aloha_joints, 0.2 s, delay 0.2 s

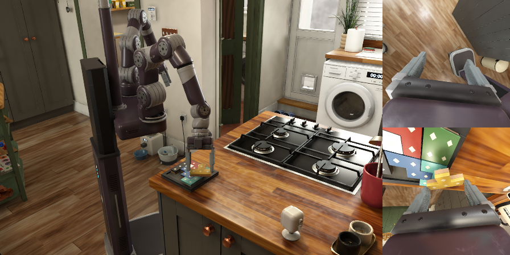R joints 67 -3 57 101 107 -22 -51, 124 -540 74, -22 -40 -89, 81 -59 7, 82. L joints 46 16 15 116 34 39 81, 347 373 141, 25 -25 -93, -43 -89 12, 94. Torso joints 769. Base. Camera -349 -1541 754, 37 83 -42, 91 -42 -3
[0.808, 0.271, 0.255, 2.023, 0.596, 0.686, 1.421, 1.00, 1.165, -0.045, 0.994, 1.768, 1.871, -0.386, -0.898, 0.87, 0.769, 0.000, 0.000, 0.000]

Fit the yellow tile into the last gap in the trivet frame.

[0.808, 0.271, 0.256, 2.023, 0.597, 0.686, 1.421, 1.00, 1.116, -0.089, 1.053, 1.800, 1.948, -0.569, -0.675, 0.77, 0.769, 0.000, 0.000, 0.000]
